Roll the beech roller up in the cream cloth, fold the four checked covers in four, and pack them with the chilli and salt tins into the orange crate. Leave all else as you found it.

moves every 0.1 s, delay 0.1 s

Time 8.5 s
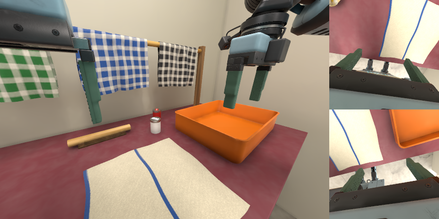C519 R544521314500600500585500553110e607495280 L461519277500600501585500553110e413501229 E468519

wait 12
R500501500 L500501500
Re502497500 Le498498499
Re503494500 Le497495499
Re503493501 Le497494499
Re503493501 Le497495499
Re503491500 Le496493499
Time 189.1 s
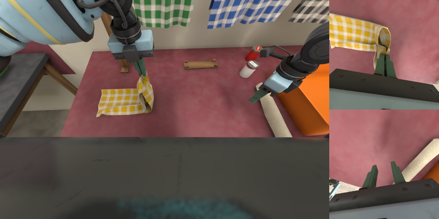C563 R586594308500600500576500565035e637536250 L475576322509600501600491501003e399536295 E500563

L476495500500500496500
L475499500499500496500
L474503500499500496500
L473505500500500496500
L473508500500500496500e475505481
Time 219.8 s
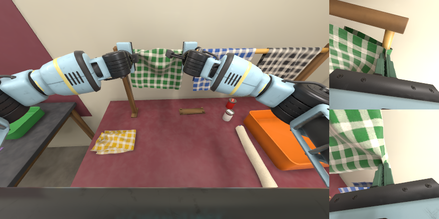C545 R523550396499517599500401517003e588554303 L457549394499517599500401517003e393547298 E500545

hold
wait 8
R500499494498500500497 L500499494498500500505
R501498487495500500500 L501498487496500500500
R501497479494500500500 L501497480493500500500e494488496
R501498474492501499505e508490497 L500499476492500500500e493487495
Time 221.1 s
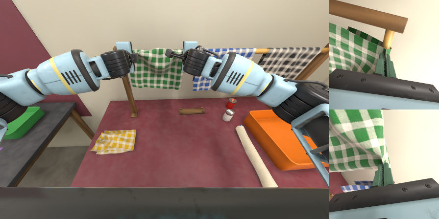C545 R523550394499520598500402520003e589553303 L457549391499520598500402520003e392546297 E500545

R501501471491501499500e508489497 L500501473491500500500
R501502469490500500500 L500502470490500500500
R502506465487500500500 L500504465487500500500
R502506460486500500500 L501507461486500500500
R502509456486500499500 L501509458486499500500
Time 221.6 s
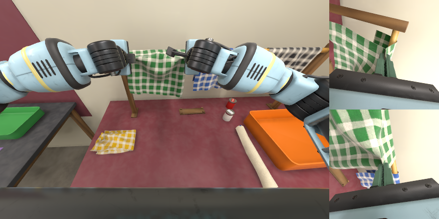C545 R523550375499539592500408539003e595547300 L457550373500539592500408539003e387539293 E500545

R503512455486500499500 L500511456486499500500
R502513457485501500500 L501513458485500500500
R502515461485501500500e503496498 L501515462485500500500e497493496
R502516469485500499500 L500516470485500500500
R502517478486500499500 L501516479486500500500
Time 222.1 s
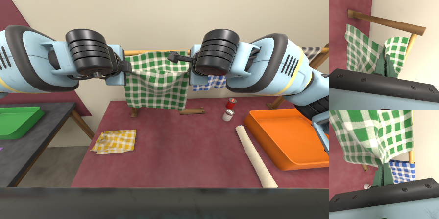C545 R524557353499562579499421562003e597546299 L458557352500562579499421562003e385537291 E500545

R502519488488500500500 L502519489488500500500
R502520496491500500500 L502521496491500500500
R503525500493500500500 L502525499493500500500
R502530501493500500500 L502529500493500500500
R502534502493500500500 L502534501493500500500
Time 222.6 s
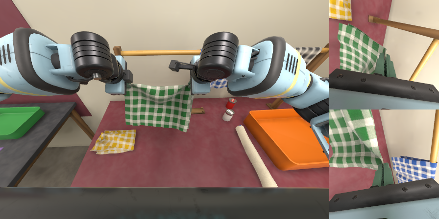C545 R525567348500574567499433574003e598550299 L459567347500574567499433574003e385539292 E500545

R503537503494500500500 L502538503494500500500
R503541504494500500500 L503542505494500500500
R503542506494500500500 L504542506494500500500
R502535506495500500500 L503535505495500500500
R501524505497500500500 L501525504497500500500
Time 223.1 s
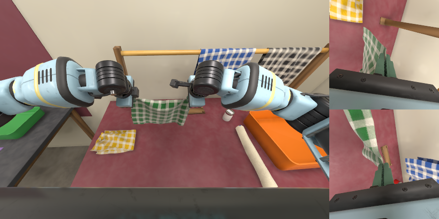C545 R527590350500583556499444583003e599562298 L460590349499583556499444583003e388551295 E500545

R500511502498500500500 L500512502
R500504500
L500500500
hold
hold
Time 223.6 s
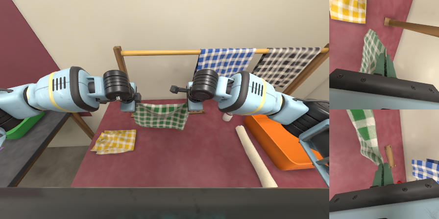C545 R527595351500584555499445584003e599563298 L460594351499584555499445584003e388552295 E500545

hold
hold
hold
hold
hold
